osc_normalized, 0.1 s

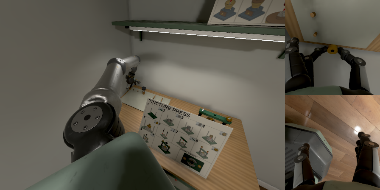R 67 -350 376, 9 -13 -99, -43 -90 8, 126, tips 0 -75 145, 23 74 147, 0 74 147, -23 74 147. L 402 800 923, -12 20 -97, -84 -54 -1, 25, tips 0 22 145, 23 -90 139, 0 -20 146, -23 -90 139. Base. Head 58 41. Camera 98 74 1499, 41 64 -65, 84 -54 0

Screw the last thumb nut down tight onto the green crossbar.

[0.000, 0.000, 0.000, 0.000, 0.000, 0.000, -1.00, 0.000, 0.000, 0.000, 0.000, 0.000, 0.000, 0.000, 0.000, 0.000, 0.000, 0.000, 0.000, 0.041, -0.054, 0.098, 0.015, 0.014, -0.110, 0.85, 0.000, 0.000, 0.000, 0.000, 0.017, 0.010, 0.000, 0.012, -0.006, 0.000, 0.000, 0.000, 0.000, 0.000, 0.000, 0.000, 0.000]
